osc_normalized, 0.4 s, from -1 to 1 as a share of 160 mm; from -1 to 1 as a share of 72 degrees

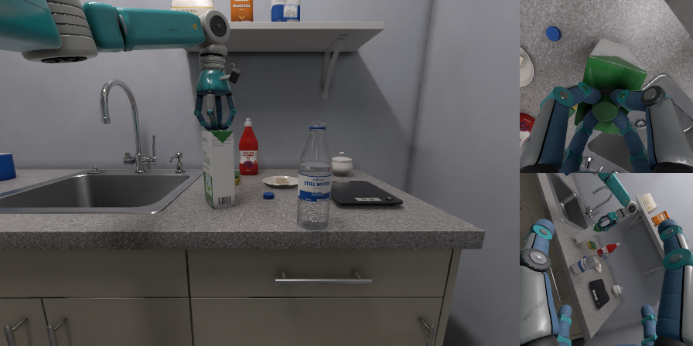R 329 -72 321, 15 99 -7, 96 -13 27, 126, tips 0 -73 123, 72 0 123, 0 72 123, -72 0 123. L 481 555 200, 3 0 -100, -75 -67 -2, 20, tips 0 15 120, 17 0 120, 0 -18 121, -16 0 120. Camera 140 64 210, 69 69 -21, 71 -71 0

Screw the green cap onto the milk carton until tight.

[0.000, 0.000, 0.000, 0.000, 0.000, 0.000, -1.00, 0.000, 0.000, 0.000, 0.000, 0.000, 0.000, 0.000, 0.000, 0.000, 0.000, 0.000, 0.000, 0.011, -0.001, 0.096, -0.001, -0.016, 0.010, 0.92, 0.000, 0.000, 0.000, 0.000, 0.000, 0.000, 0.000, 0.000, 0.000, 0.000, 0.000, 0.000]
